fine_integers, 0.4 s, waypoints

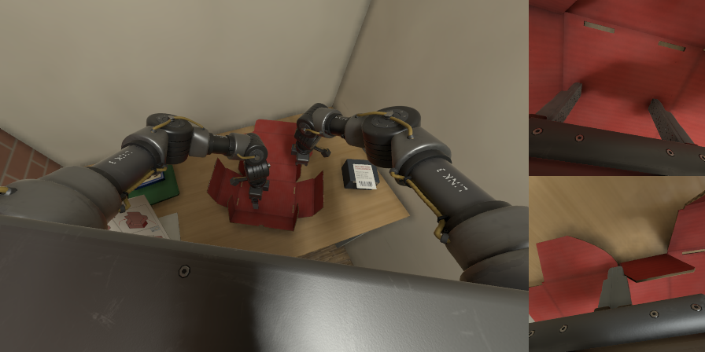R 620 -77 844, 17 0 -98, -98 0 -17, 0. L 456 83 795, 0 0 -100, 100 -1 0, 100. Base. Head 8 60. Camera 114 9 1565, 49 7 -87, 14 -99 0
61979,-7673,84422,-21249,21340,-1853,0,45595,8262,79483,22280,22133,-9,10000,0,0,0,1359,10528

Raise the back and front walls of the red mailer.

57881,-7224,87422,-21172,21421,-1831,5,45536,8319,78508,22305,22073,18,10020,-6,0,4,1365,10526
